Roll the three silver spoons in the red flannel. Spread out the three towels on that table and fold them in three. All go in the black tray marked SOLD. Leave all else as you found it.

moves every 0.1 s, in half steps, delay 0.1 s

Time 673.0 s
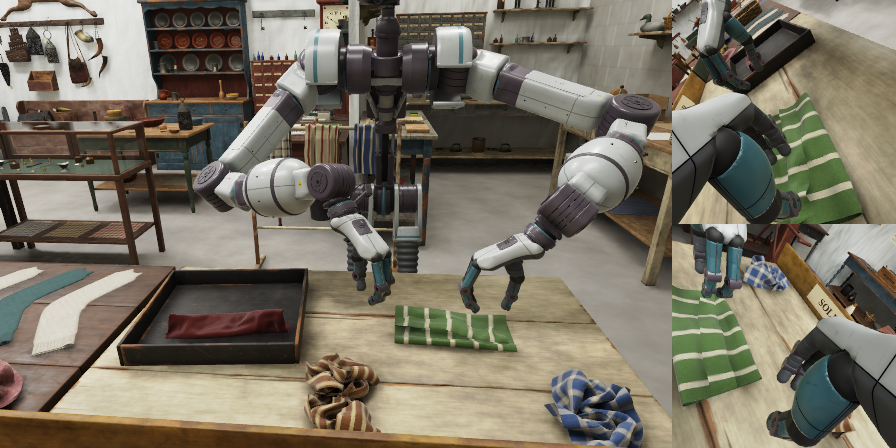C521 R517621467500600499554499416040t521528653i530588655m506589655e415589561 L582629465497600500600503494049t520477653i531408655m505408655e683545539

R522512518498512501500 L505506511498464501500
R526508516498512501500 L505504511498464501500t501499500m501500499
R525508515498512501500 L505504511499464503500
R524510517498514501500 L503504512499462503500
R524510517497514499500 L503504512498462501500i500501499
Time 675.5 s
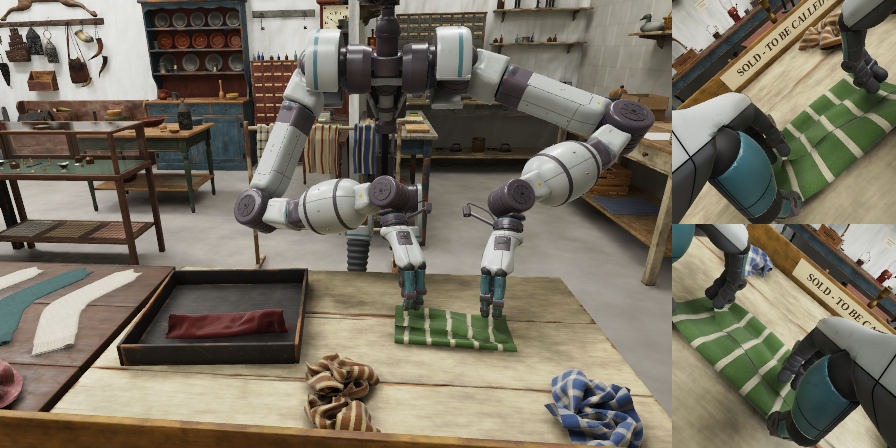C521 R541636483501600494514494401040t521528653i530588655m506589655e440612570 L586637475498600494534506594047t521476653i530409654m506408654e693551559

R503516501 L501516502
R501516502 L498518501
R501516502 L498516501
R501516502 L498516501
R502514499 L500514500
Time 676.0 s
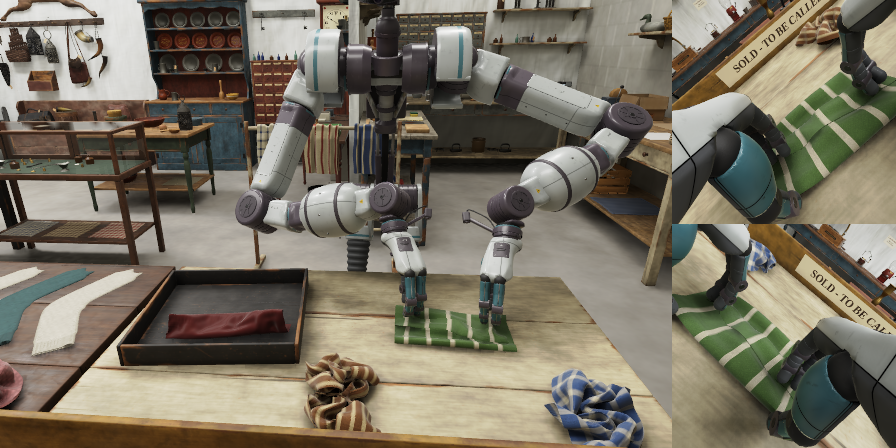C521 R542641484501600494514494401040t521528653i530588655m506589655e441613572 L586641476498600494534506594047t521476653i530409654m506408654e692553559

R502512499 L500514500
R503510501 L503512501
R501508502 L501510502
hold
hold
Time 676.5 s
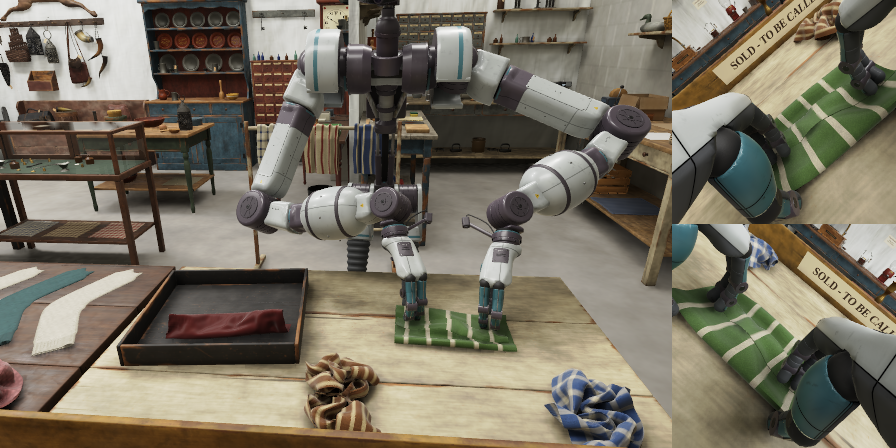C521 R542643484501600494514494401040t521528653i530588655m506589655e441614573 L586644476498600494534506594047t521476653i530409654m506408654e692555559

R500502500
Lt501500501
Rm500499500
hold
Rt500504500i500495500m500496500 Lt500498500i500502500m500503500
R499502498t500505500i500494500m500495500 L501504497t500495500i500504500m500504500
R499504498i500493500m500495500 Lm500504500
R500504496t500504500i500493499m500495500 L500504496i500504501m500504501
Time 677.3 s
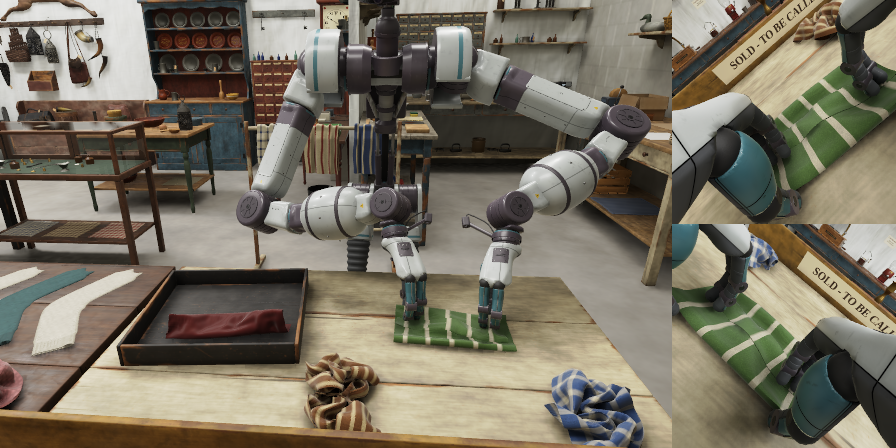C521 R542643484501600494514494401033t522531653i530584655m506585655e441614573 L586644476498600494534506594043t521474653i530411654m506411654e692555559

Rt500503500i500493499m500495500e497496493 L499504494t500494499i500504500m500504500
R500504496t500504500i500493499m500495500 L499504494t500494500i500504500m500505500
Rt500504500i500495500m500495500 L499504494i500506500m500506500e499496494
R499502494t500504500i500496500m500495500 L500504491t500495500
R499502494t500504500i500496500m500495500 L500504491t501494500i500505500m500505500
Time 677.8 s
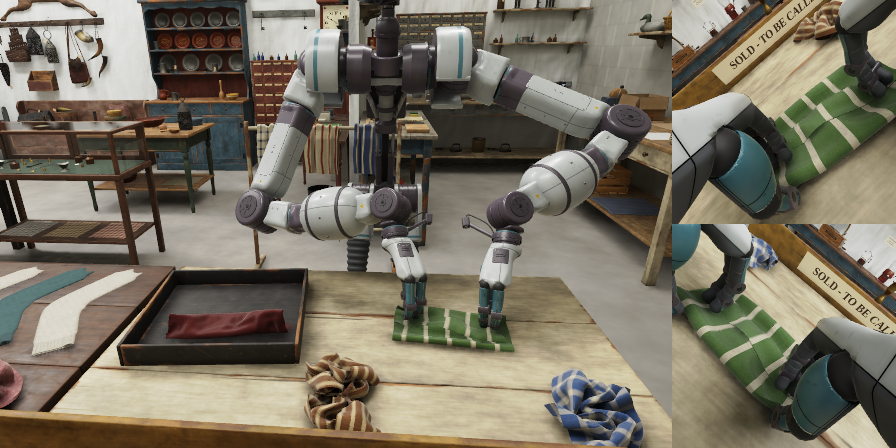C521 R542643483501600494514494401021t522536653i530576655m506577654e441613572 L586644475498600495534506594031t521469654i530418655m506418655e691554558

R499504494t500504500i500495500m500495500 L499504494t500494500i500506500m500505500
R499504494t499505500i500495500m500495500 L498504492t500494500i500506500m500505500
R499504494t499505500i500495500m500495500 L498504492t500493499i500505500m500505500
R499504494t499505500i500494500m500495500 L500504491t500493499i500506500m500505500
R497504495t500506500i500494500m500495500 L500504491t500493500i500506500m500505500
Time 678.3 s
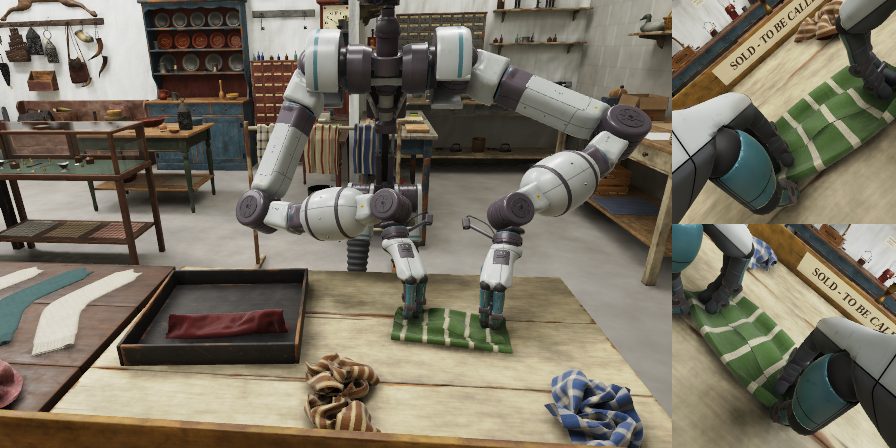C521 R542643482501600494514494401009t522541654i530570655m506571654e441613571 L586644473498600495534506594018t521464654i530426655m506425655e691554557

R498504496t500506500i500494500m500495500 L498504492t500495500i500506500m500505500
R498504496t499507499i500493499m500495500 L499504494t500495500i500506500m500505500
R497506495t499507499m500495500 L499504494t500493500i500506500m500506500
R497506495t499504499i500496499m500499500 L499504494t500493499i500507499m500506499
R498506496t500513496i499492497m501496498 L499504494t500493500i500507499m500506500
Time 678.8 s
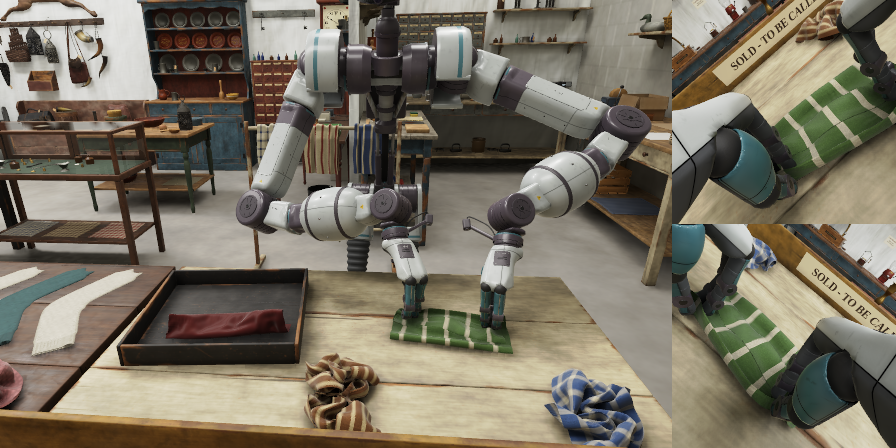C521 R542643481501600494514494401000t522544654i530563655m505566655e441613570 L585644472498600494534506594004t521458654i530434656m506433655e690555556

R498506496t501522493i499486495m501493497 Lt500491499m500506500
Rt502528489i499481492m501491495 L500504496t500490497i499505498m500501499
Lt501480493i499513495m500505497
Rm500492496 Lt502471489i498518492m500508495
Lt503470489i498520492m500509496
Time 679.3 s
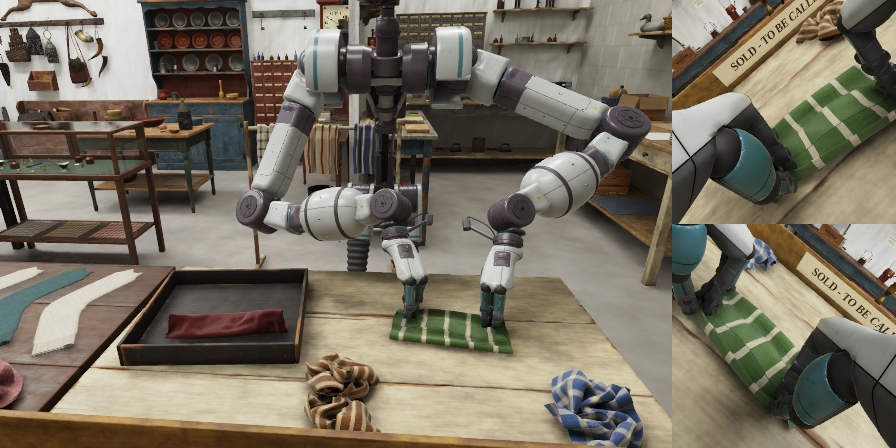C521 R542643480501600494514494401000t520545654i525563655m506563653e441613570 L585644471498600494534506594000t522455654i531436655m506437654e690555556

hold
Rm501494497
hold
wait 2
R500500496 L501498497
R499492494 L500490496
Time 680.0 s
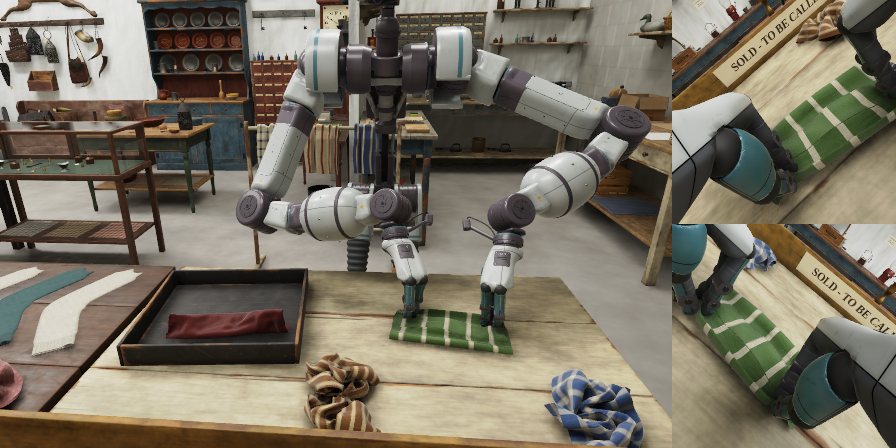C521 R542643480501600494514494401000t520545654i525563655m506563654e441613570 L585644471498600494534506594000t522456654i532438655m505440653e690555556

R500482491 L499482494
R500476491 L497476495
R498472492 L497472495
R498472492 L498472496
R500470491 L499470494
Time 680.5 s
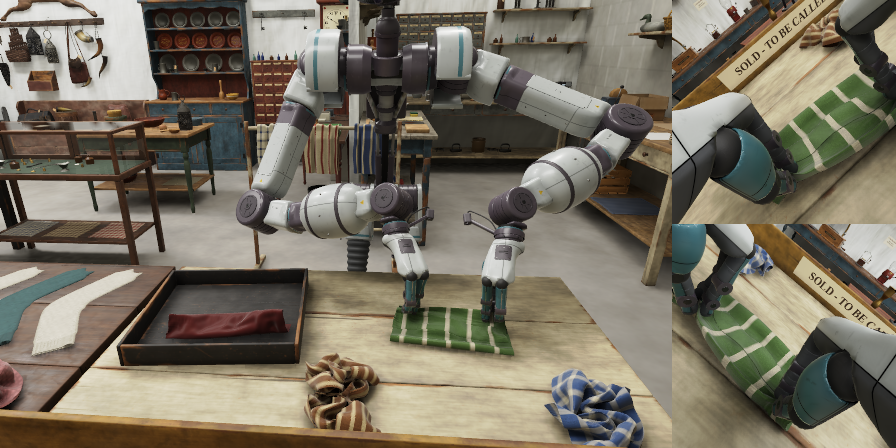C521 R542638479501600494514494401000t520546654i525564655m506561653e442612568 L585639470498600494534506594000t521455654i532438655m505441653e691553555

R500472491 L499470494
R500468491e499488480 L499468494
R500464491e500486478 L500466496
R500460491e504486476 L499460494502500499500
R500458491503500501500 L498456492
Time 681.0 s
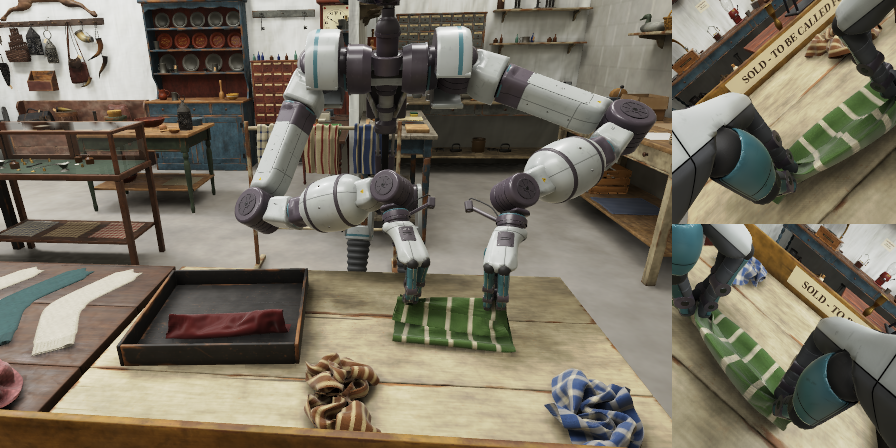C521 R542629476501600494514494401000t520546654i525564655m506561653e442609563 L585630468498600494534506594000t521455654i532438655m505441653e692550555

R499454489 L498454492502500499500
R498452487503500501500 L498452492504500500500
R499454489504500500500 L498452492e501476488
R499452489 L498452492504500498500
R499452489503500501500 L498454492504500498500
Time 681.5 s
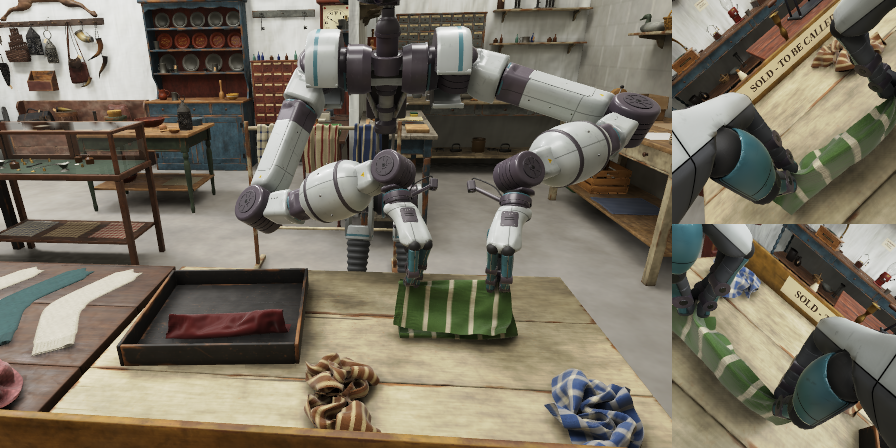C521 R542617473501600496514496401000t520546654i525564655m506561653e444605556 L584617466498600496534504594000t521455654i532438655m505441653e692544553

R500454491504500503500 L497456493504500498500
R500458491 L499458494
R498464492503500501500e504480476 L499464494502500499500
R499470494504500500500 L499468494502500499500
R499476494 L498474496
